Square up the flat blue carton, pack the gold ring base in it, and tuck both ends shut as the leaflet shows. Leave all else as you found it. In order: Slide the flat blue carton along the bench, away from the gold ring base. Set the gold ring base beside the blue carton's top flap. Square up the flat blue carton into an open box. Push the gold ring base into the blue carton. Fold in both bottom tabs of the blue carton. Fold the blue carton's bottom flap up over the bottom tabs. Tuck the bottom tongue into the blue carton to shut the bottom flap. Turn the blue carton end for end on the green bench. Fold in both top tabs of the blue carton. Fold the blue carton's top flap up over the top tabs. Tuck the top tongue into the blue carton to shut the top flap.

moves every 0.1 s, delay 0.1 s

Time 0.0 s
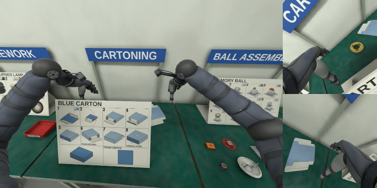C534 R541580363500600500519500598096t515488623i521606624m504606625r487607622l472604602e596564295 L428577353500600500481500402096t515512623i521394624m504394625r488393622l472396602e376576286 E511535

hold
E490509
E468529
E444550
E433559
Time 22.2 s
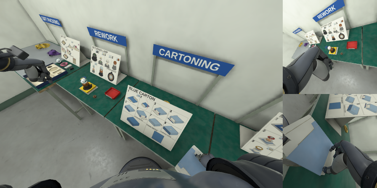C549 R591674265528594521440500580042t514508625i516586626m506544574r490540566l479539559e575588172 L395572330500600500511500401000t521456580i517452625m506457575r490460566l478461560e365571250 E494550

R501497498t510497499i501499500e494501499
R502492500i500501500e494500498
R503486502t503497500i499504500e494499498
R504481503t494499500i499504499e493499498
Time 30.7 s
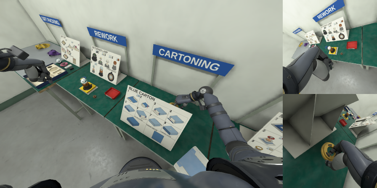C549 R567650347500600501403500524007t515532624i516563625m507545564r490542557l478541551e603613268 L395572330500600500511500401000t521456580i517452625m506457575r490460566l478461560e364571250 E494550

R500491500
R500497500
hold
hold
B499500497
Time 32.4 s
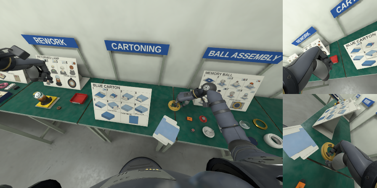C549 R568646347500600500403500524007t515532624i516563625m507545563r490543556l478542551e605613264 L395572331500600500511500401000t521456580i517452625m506457575r490460566l478461560e365571253 E494550

B471502443
Rt502510497i501490497 B476501451
B481501461
L499501501 B487501474
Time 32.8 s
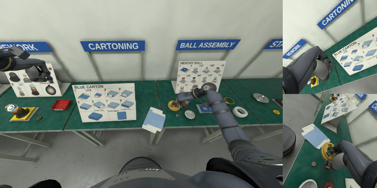C549 R568646347500600500403500524007t515532624i516563625m507545563r490543556l478542551e604613269 L395572331500600500511500401000t521456580i517452625m506457575r490460566l478461560e364571252 E494550

R498500502 B493501486
L498500501
L497501501
hold
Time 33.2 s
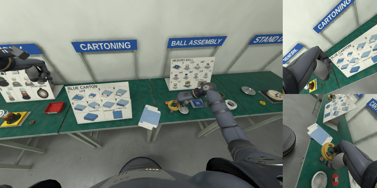C549 R567646347500600500403500524007t516532624i515563625m507545563r490543556l478542551e603613269 L395572330500600500511500401000t521456580i517452625m506457575r490460566l478461560e364571251 E494550

R500500500
hold
hold
R500500500
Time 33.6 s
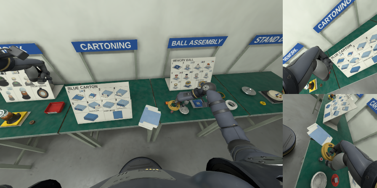C549 R567646347500600500403500523007t516532624i515563625m507545563r490543556l478542551e603613269 L395572330500600500511500401000t521456580i517452625m506457575r490460566l478461560e364571250 E494550

hold
L500500500
B500500500
R495501502500503500500 L506505501502502502500
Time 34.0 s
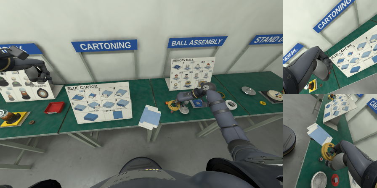C549 R567646347500600500403500524007t516532624i515563625m507545563r490543556l478542551e604613268 L395572330500600500511500401000t521456580i517452625m506457575r490460566l478461560e364571250 E494550

R486503505500507500500 L514513505504505504500
R476504508500512500500 L523522508506507507500
R469505511500516500500 L531527511508510510500
R466507512500518500500 L536530512509511511500
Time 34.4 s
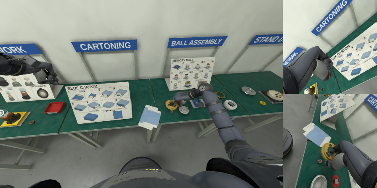C549 R560648349500600500407500536007t516532624i515563625m507545563r490543556l478542551e599616269 L402579333492599507503507400000t521456580i517452625m506457575r490460566l478461560e366576251 E494550

R467507512501518500500 L538531512510512511500
R468507511501518500500 L539530510510512511500
R469507511501518500500 L540529509510512511500
R470508510500518500500 L540530509510511510500
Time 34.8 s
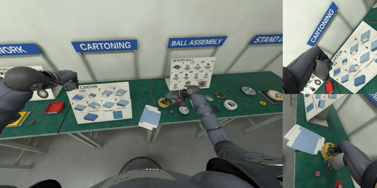C549 R546651354500600500420500560007t516532624i515563625m507545563r490543556l478542551e589622269 L417591339478595523483520404000t521456580i517452625m506457575r490460566l478461560e371586255 E494550

R471508510500518500500e470513500 L539531509510511510500
R473510509500518500500t500510497 L539532508510512511500
R474512508501518500500 L540532504510512511500
R479516506501516500500 L540531498510512511500
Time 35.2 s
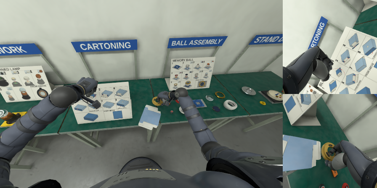C550 R534655358500600500439500579007t516532624i515563625m507545563r490543556l478542551e576627269 L434605343469586541463529412000t521456580i517452625m506457575r490460566l478461560e379598257 E494550

R486519505500512500500 L539531492510511511500
R493520502500508500500 L539529486510511511500
R497519500 L539528482509512511500
R499514500 L538527479510512511500
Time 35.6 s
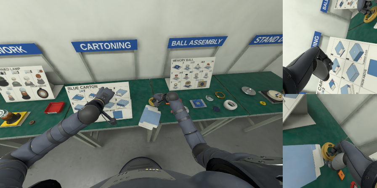C550 R528663360500600500452500588007t515532624i515563625m507545563r490543556l478542551e570629267 L451617340465573558443533424000t521456580i517452625m506457575r490460566l478461560e387608254 E494550

R500506500 L537527478510511511500e514518486
L537528477510511511500
L536529477510512511500
L536530476509512511500
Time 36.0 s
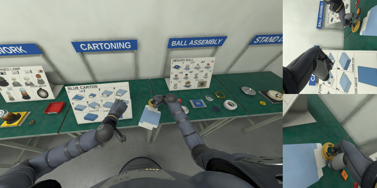C549 R528666360500600500452500588007t515532624i515563625m507545563r490543556l478542551e570629267 L466627332465560572428532438000t521456580i517452625m506457575r490460566l478461560e392615249 E494550

L536530474509511511500
L536529473509511510500e516513489
L535529473509511510500e516512491
L535529473509511510500e517511492
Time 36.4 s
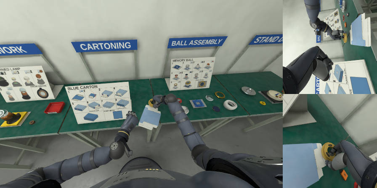C549 R528666360500600500452500588007t515532624i515563625m507545563r490543556l478542551e570629267 L484641320471542586413525458000t521456580i517452625m506457575r490460566l478461560e401622242 E494550

L535529472509511510500e519511493
L535529471508510510500e519510495
L535529472508510510500
L534528472508510509500
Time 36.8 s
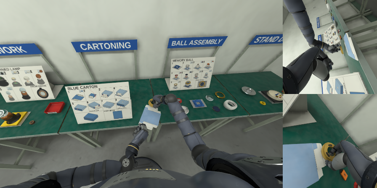C549 R528666360500600500452500588007t515532624i515563625m507545563r490543556l478542551e570629267 L499653308479526594405516475000t521456580i517452625m506457575r490460566l478461560e410627240 E494550

L534529472508510509500
L533531474506508507500
L531533476504505505500
L529531482501503502500
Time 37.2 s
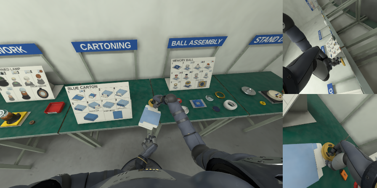C549 R528666360500600500452500588007t515532624i515563625m507545563r490543556l478542551e570629267 L513664298489514598401507487000t521456580i517452625m506457575r490460566l478461560e419630239 E494550

L528525490500502501500
L524516499
L519507506
R500500500 L511502507
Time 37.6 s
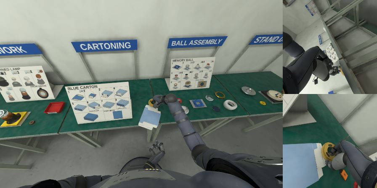C549 R528666360500600500452500588007t515532624i515563625m507545563r490543556l478542551e569629267 L524674293491512599401505490000t521456580i517452625m506457575r490460566l478461560e432633238 E494550

L504500504
hold
hold
R500501500 L500500502
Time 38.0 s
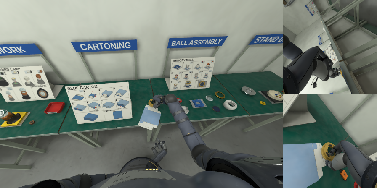C549 R528666360500600500452500588007t515532624i515563625m507545563r490543556l478542551e570629267 L527675295491513599401505490000t521456580i517452625m506457575r490460566l478461560e435633239 E494550

R500510500 L504504516
R500519500 L508507530
R500519500 L507507538
R500513500t500507498i501492498 L504505537
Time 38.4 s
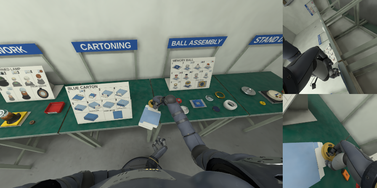C549 R528671360500600500452500588007t515532624i515563625m507545563r490543556l478542551e569629266 L530677303491513599401505491000t521456580i517452625m506457575r490460566l478461560e440633245 E494550

R499507499t500502499i500497499 L501503523
R499502499t500499500i500501500 L500500507
Rt500498500i500502500
Rt500497500i500503500
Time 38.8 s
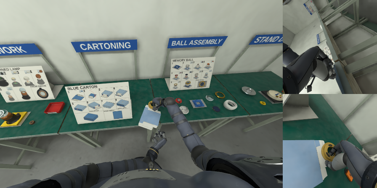C549 R528674360500600500452500588010t515530624i515565625m507545563r490543556l478542551e569630266 L530678312491513599401505491000t521456580i517452625m506457575r490460566l478461560e441632248 E494550

Ri500503500
Rt500497500i500502500m500499502r500499502l500499501
Rm500499506r500499504
R500498500m500498507l501498505
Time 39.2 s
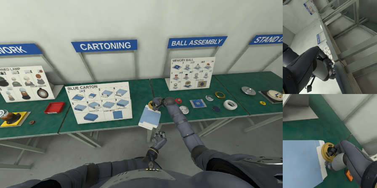C550 R528674360500600500452500588014t515527624i515568625m507544564r490542557l478541552e569630265 L530678311491513599401505491000t521456580i517452625m506457575r490460566l478461560e441632248 E494550

R500490500t500499500m500499507r500499506l500500504
R500482500500499500500t500495500i500504500m500500505l500499503
R496480498502496500500t500494500i500505500m500501504r500499505l500500502
R492483495504492500500r500500502
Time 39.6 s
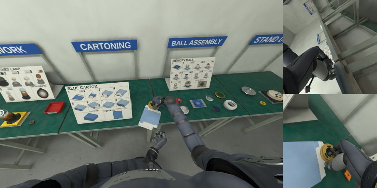C549 R528668360500600501451500587018t515523624i515570625m507543572r490540564l478540556e570629266 L530678311491513599401505491000t521456580i517452625m506457575r490460566l478461560e441632248 E494550

R485489488506488500500r500500502l501500502
R480493481507486500500
R478495477508485500500
R478496476508484501500l500500501
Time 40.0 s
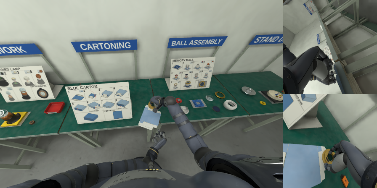C549 R522664356499600508438493578023t515520624i515573625m507543574r490540566l479539558e572630263 L530678311491513599401505491000t521456580i517452625m506457575r490460566l478461560e441632248 E494550

R478497475508484501500
R478497474508484500500e508501485
R479498473508484500500e508501486
R479499473507484501500e509499487 L500500500
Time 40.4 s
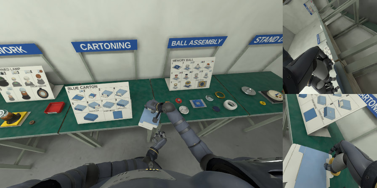C549 R512663345496598520422484560023t515520624i515573625m507543574r490540566l478539559e576630257 L530678311491513599401505491000t521456580i517452625m506457575r490460566l478461560e441632248 E494550

R479500472507485501500e510498489
R480501473508485500500e511497491
R482503476507486500500e510498493
R487506481505489501500
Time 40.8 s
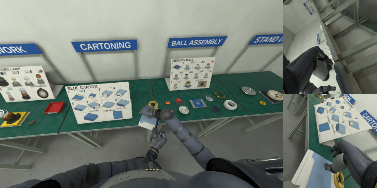C549 R503662334490595530410478539023t515520624i515573625m507543574r490540566l478539559e581629252 L530678312491513599401505491000t521456580i517452625m506457575r490460566l478461560e441632248 E494550

R492511488502494501500
R497514495501498500500
R499510499
hold
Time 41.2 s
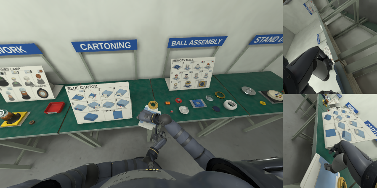C549 R499666328486593533407476528023t515520624i515573625m507543574r490540566l478539559e583629250 L530678312491513599401505491000t521456580i517452625m506457575r490460566l478461560e441632248 E494550

hold
hold
R501508500 L498503509
R501516500 L497505518
